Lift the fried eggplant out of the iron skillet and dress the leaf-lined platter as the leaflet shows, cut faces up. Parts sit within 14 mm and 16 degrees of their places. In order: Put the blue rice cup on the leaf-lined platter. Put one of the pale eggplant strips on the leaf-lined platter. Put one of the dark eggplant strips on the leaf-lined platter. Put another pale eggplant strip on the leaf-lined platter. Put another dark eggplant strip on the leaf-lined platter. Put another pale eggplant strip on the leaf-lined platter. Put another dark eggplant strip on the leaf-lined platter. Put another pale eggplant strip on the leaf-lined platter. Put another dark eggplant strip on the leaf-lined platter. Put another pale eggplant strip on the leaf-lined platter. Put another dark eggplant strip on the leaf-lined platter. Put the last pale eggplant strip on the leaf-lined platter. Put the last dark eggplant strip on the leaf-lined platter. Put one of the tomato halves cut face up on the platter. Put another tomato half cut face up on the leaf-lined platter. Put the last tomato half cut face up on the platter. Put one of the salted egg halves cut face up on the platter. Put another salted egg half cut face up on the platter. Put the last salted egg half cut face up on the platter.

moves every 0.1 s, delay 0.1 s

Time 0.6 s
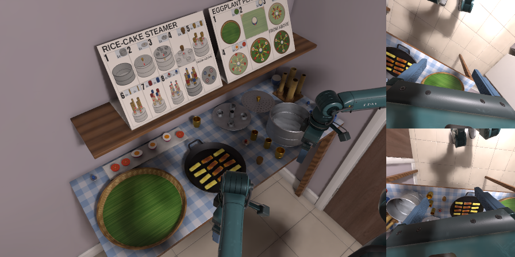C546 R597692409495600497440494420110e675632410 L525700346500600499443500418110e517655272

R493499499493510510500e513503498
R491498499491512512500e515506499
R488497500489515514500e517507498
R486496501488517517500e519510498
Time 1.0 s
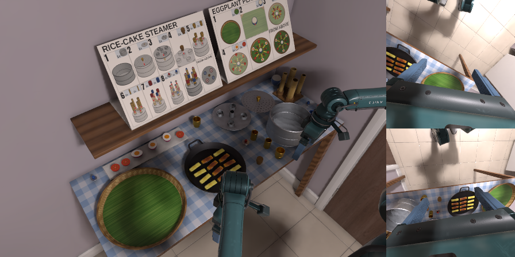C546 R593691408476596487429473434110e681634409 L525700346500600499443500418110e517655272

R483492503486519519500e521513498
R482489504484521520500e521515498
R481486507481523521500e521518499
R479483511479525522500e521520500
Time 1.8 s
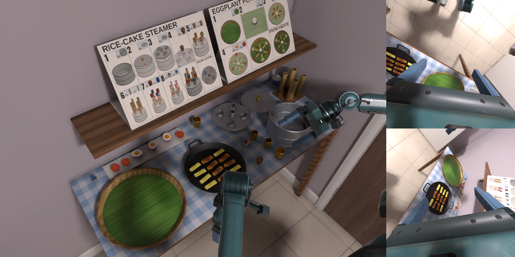C546 R578677419412545483452415522110e698651408 L525700346500600500443500418110e517655272

R487480534468527523500
R490484537466527522500
R493491538465527521500
R494500538464526520500
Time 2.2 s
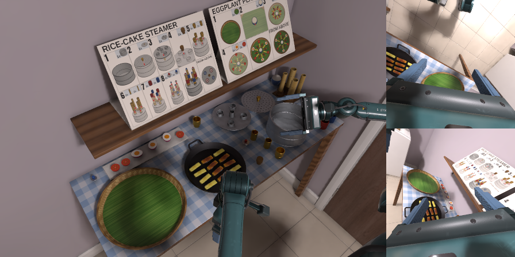C546 R573670435401510508499432573110e700663410 L525700346500600499443500418110e517655272

R495509537464525518500
R495517534464524515500
R495525528465523512500
R495533521466522509500
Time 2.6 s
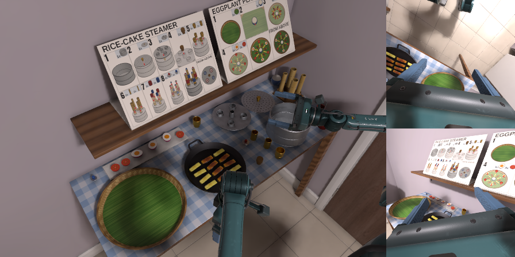C546 R571677449409500540540483590110e696674415 L525700346500600499443500418110e517655272

R495538515467521506500e479519512
R496542509470521503500e477513512
R497542502474520500500e475506512
R500543497477520497500e475503511
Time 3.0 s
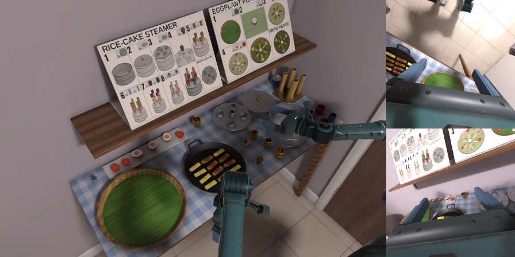C546 R569694453424518562565525572110e686680419 L525700346500600499443499418110e517655272

R505542495480519494500e475498510
R510539494484518492500e476497508
R514532494489518491500e478496507
R518529494492517489500e479494506
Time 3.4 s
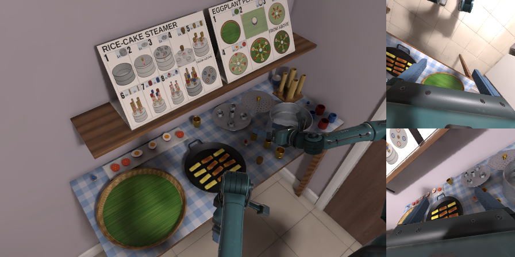C546 R573711451446542573584532544110e676679423 L525700346500600499443500418110e517655272

R521523495495516489500e481491505
R523518496497515489500e484490504 Le500501500
R524513497499513489500e486490504
R524509498500512489500e487490502 Le500501500
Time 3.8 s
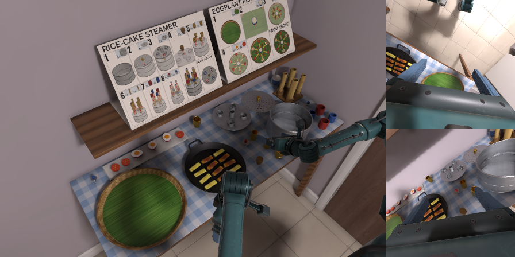C546 R583719449471553580596519522110e669675425 L525700346500600499443500418110e517655272

R522505499501511490500e488491501
R520503500502510491500e489492501
R518501500503509492500e490493501
R515499500502507494500e492493500
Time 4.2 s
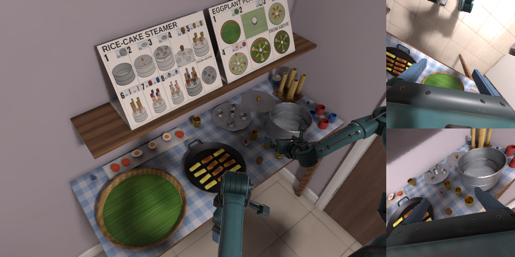C546 R591721448491553584600505508110e665672425 L525700346500600499443500418110e517655272

R512499500502505495500e495496500
R508499500501503497500e498496500
R504500500501502498500e497498500
hold
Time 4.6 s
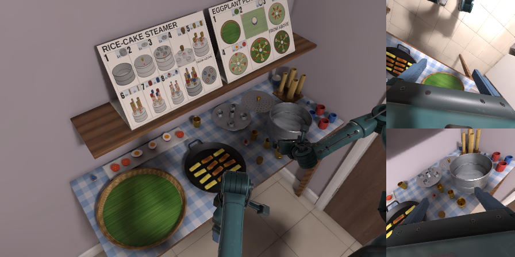C546 R595721448498551586600500502110e664670425 L525700346500600499443500418110e517655272

hold
hold
hold
R500501500 L500501500
R500506500 L500506500
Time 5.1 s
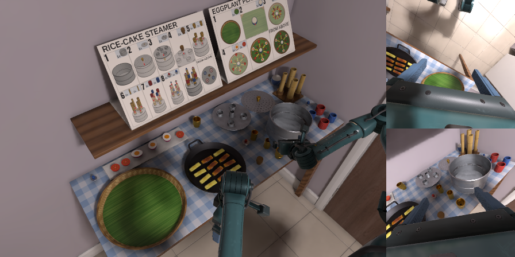C546 R595721448498551586600500502110e663670425 L525700346500600499443500418110e517655272

R500513500e500512500 L500514500e499511500
R500521500e500520500 L500521500e499518499
R500523500e500521500 L500522500e500520500
R500521500e500520500 L500521500e500520500
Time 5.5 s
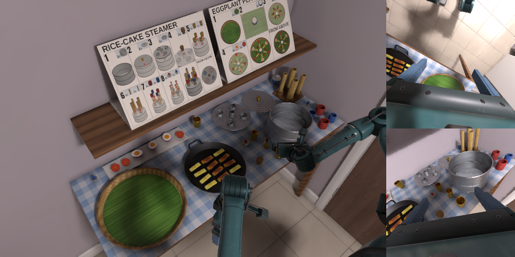C546 R595727448498551586600500502110e663677426 L525707346500600499443500418110e517662272

R500519500e501519500 L500519500e500520500
R500519500e501519500 L500519500e500520500
R500519500e501520500 L500519500e500520500
R500520500e500520500 L500520500e500520500
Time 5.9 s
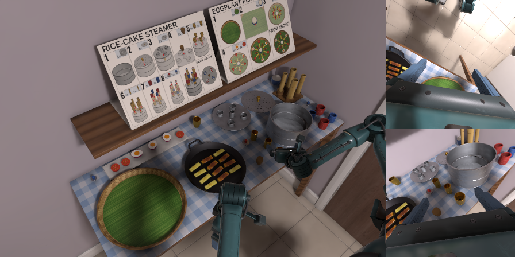C546 R595736448498551586600500502110e663686425 L525715346500600499443500418110e517671272

R500519500e501519500 L500519500e500519500
R499515500e501518500 L500516500e501517500
R500509500e502513500 L500509500e501512500
L500502500
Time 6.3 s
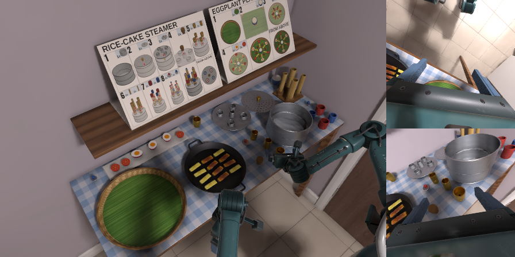C546 R595744448498551586600500502110e663693425 L525723346500600499443499418110e517678272

R500500500
hold
hold
hold
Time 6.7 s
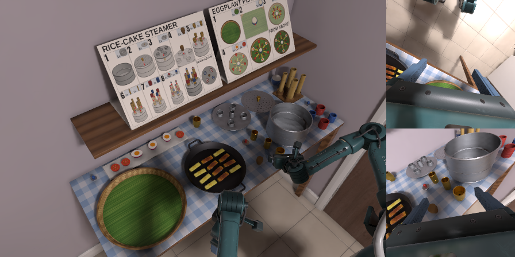C546 R595744448498551586600500502110e663693425 L525723346500600499443500418110e517678272

B501499501
B504495502
B508490505
B513485507
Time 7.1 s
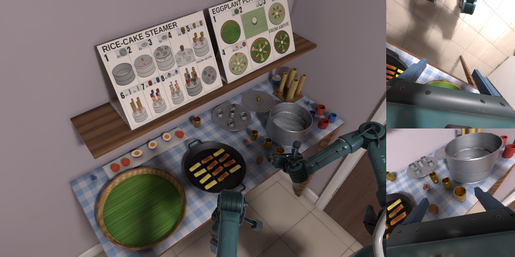C546 R594743451498551586600500503110e662693428 L525723348500600500443500418110e517678274

B517481510
B520477512
B523473514
B526470515
